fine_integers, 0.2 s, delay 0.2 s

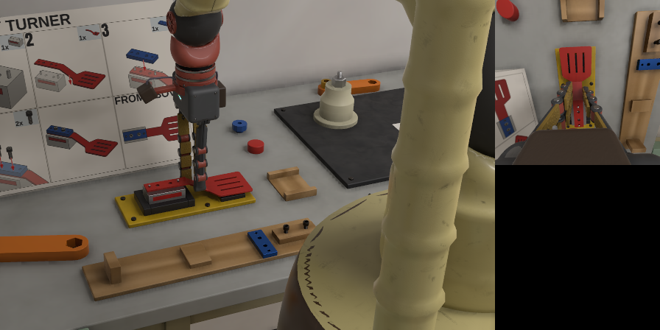R 641 -192 869, -1 0 -100, -93 37 1, 21. Camera -262 595 1594, 61 -61 -51, -70 -72 3
64141,-19224,86940,17547,-25957,-112,2095

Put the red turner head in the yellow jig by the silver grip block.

64208,-19188,86655,17547,-25947,-101,3611
